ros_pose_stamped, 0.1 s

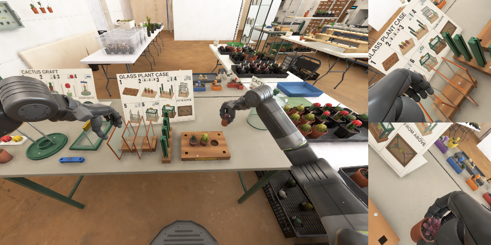R 590 -230 99, 0 0 -100, 93 35 0, 35, tips 15 20 124, 21 70 125, 4 71 125, -12 65 122, -28 66 109. L 417 261 203, 0 0 -100, -94 33 0, 48, tips 15 -15 124, 21 -78 126, 4 -78 126, -12 -78 122, -28 -81 109. Base. Head -1 40. Camera 106 -3 537, 72 -1 -69, -1 -100 0
right_pose: {position: {x: 0.5898, y: -0.2304, z: 0.0985}, orientation: {x: -0.568, y: -0.823, z: 0.000, w: 0.002}}
right_gripper: {position: 0.0350}
right_thumb: {thumb_x: 0.0152, thumb_y: 0.0204, thumb_z: 0.1243}
right_index: {index_x: 0.0211, index_y: 0.0704, index_z: 0.1254}
right_middle: {middle_x: 0.0040, middle_y: 0.0706, middle_z: 0.1252}
right_ring: {ring_x: -0.0123, ring_y: 0.0647, ring_z: 0.1217}
right_little: {little_x: -0.0278, little_y: 0.0662, little_z: 0.1093}
left_pose: {position: {x: 0.4166, y: 0.2610, z: 0.2031}, orientation: {x: -0.578, y: 0.816, z: 0.001, w: 0.002}}
left_gripper: {position: 0.0478}
left_thumb: {thumb_x: 0.0150, thumb_y: -0.0152, thumb_z: 0.1244}
left_index: {index_x: 0.0212, index_y: -0.0775, index_z: 0.1258}
left_middle: {middle_x: 0.0036, middle_y: -0.0784, middle_z: 0.1256}
left_ring: {ring_x: -0.0124, ring_y: -0.0782, ring_z: 0.1219}
left_little: {little_x: -0.0278, little_y: -0.0806, little_z: 0.1095}
base: {forward: 0.0000, left: 0.0000, turn_left: 0.000}
head: {pan: -0.012, tilt: 0.700}

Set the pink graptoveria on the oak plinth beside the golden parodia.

right_pose: {position: {x: 0.5889, y: -0.2309, z: 0.0992}, orientation: {x: -0.568, y: -0.823, z: 0.001, w: 0.002}}
right_gripper: {position: 0.0200}
right_thumb: {thumb_x: 0.0157, thumb_y: 0.0284, thumb_z: 0.1229}
right_index: {index_x: 0.0206, index_y: 0.0659, index_z: 0.1244}
right_middle: {middle_x: 0.0043, middle_y: 0.0671, middle_z: 0.1243}
right_ring: {ring_x: -0.0124, ring_y: 0.0646, ring_z: 0.1217}
right_little: {little_x: -0.0277, little_y: 0.0669, little_z: 0.1093}
left_pose: {position: {x: 0.4156, y: 0.2603, z: 0.2037}, orientation: {x: -0.578, y: 0.816, z: 0.001, w: 0.002}}
left_thumb: {thumb_x: 0.0151, thumb_y: -0.0148, thumb_z: 0.1245}
left_index: {index_x: 0.0213, index_y: -0.0774, index_z: 0.1258}
left_ring: {ring_x: -0.0124, ring_y: -0.0783, ring_z: 0.1219}
left_little: {little_x: -0.0278, little_y: -0.0808, little_z: 0.1095}
base: {forward: -0.0176, left: -0.0095, turn_left: -0.002}
